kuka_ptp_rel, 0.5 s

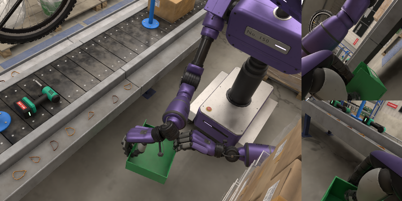R joints 52 -7 -16 66 -42 -88 90, 987 -294 346, 23 -7 -97, 31 -94 14, 0, tips 26 66 217, 36 92 218, 7 92 218, -22 92 213, -49 94 191. L joints 56 28 -79 87 1 12 29, 728 -110 340, 38 -61 -69, -8 72 -69, 11, tips 27 -57 217, 37 -97 219, 7 -91 218, -22 -94 213, -48 -93 191. Torso joints 134. Camera 1574 161 1779, -54 -34 -77, -62 77 10

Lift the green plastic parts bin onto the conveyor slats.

R: PTP_REL {A1 -2.01, A2 -1.58, A3 2.62, A4 -3.12, A5 -2.22, A6 2.34, A7 -0.02}
L: PTP_REL {A1 -2.31, A2 -0.70, A3 -0.45, A4 -2.00, A5 0.61, A6 1.16, A7 -0.08}
L: GRIP(0.5)
SET_torso({t1 45.9})
